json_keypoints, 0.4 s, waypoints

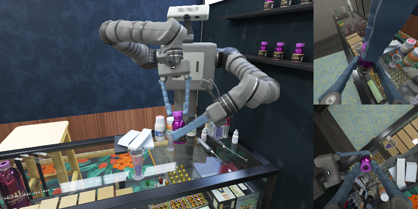R 639 -63 1120, 33 10 -94, -12 -98 -14, 32. L 661 -59 1051, -1 -81 -58, -93 23 -30, 41. Camera 1200 -75 1355, -93 -9 -35, -9 100 -2
{"right": {"points": [599.6, -74.6, 1232.3, 642.1, -37.6, 1123.3, 635.9, -88.6, 1115.9]}, "left": {"points": [662.5, 38.1, 1121.2, 632.9, -52.4, 1042.0, 689.6, -66.2, 1060.1]}}

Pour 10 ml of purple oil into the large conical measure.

{"right": {"points": [599.0, -74.7, 1234.2, 633.0, -42.8, 1121.6, 643.3, -83.4, 1121.0]}, "left": {"points": [666.9, 37.1, 1122.9, 638.2, -52.1, 1043.5, 686.0, -65.8, 1058.6]}}
